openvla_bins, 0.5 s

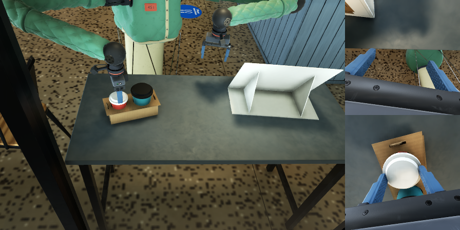R -234 -87 1183, -7 69 72, -33 -69 64, 65. L 210 -292 1382, -6 70 71, -99 -16 7, 106. Base. Camera 1765, 6 -70 -72

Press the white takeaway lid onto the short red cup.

128 124 125 128 128 128 142 128 128 128 128 128 128 245 128 128 128
